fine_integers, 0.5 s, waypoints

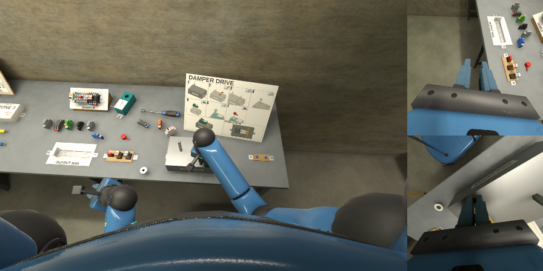R 394 -17 97, 0 0 -100, 46 89 0, 9. L 260 377 204, 26 72 -64, 94 -34 0, 22. Base. Camera 95 -2 881, 49 -2 -87, -4 -100 0
39388,-1726,9674,-7462,-30479,44,906,25953,37672,20424,-20255,-14199,-9414,2157,0,0,0

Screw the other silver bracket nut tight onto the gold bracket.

40195,-1353,9639,-22839,-21577,-36,1906,26002,37642,20420,-20254,-14194,-9409,2157,-7,-10,-2
